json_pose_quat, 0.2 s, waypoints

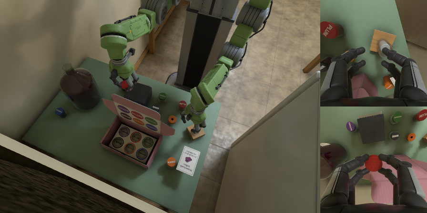R 547 -222 254, -1 0 -100, 10 99 0, 19, tips 19 -17 146, 18 19 145, -18 17 145, -18 -17 145. L 543 100 94, 0 1 -100, 52 86 1, 38, tips 19 27 146, 18 -28 146, -18 -28 147, -18 28 147. Base. Camera 933 76 924, -45 -16 -88, -36 93 2
{"right": {"position": [0.547, -0.222, 0.254], "rotation": [0.003, -0.050, -0.999, 0.000], "gripper": 0.019, "thumb": [0.019, -0.017, 0.146], "index": [0.018, 0.019, 0.145], "middle": [-0.018, 0.017, 0.145], "ring": [-0.018, -0.017, 0.145]}, "left": {"position": [0.543, 0.100, 0.094], "rotation": [0.000, -0.269, -0.963, -0.006], "gripper": 0.038, "thumb": [0.019, 0.027, 0.146], "index": [0.018, -0.028, 0.146], "middle": [-0.018, -0.028, 0.147], "ring": [-0.018, 0.028, 0.147]}, "base": [0.000, 0.000, 0.000]}

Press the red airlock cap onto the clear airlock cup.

{"right": {"position": [0.547, -0.223, 0.254], "gripper": 0.005, "thumb": [0.017, 0.006, 0.135], "index": [0.025, -0.013, 0.128], "middle": [-0.012, -0.013, 0.130], "ring": [-0.012, 0.013, 0.129]}, "left": {"position": [0.545, 0.099, 0.092], "rotation": [0.000, -0.270, -0.963, 0.002], "gripper": 0.041, "thumb": [0.018, 0.029, 0.147]}}
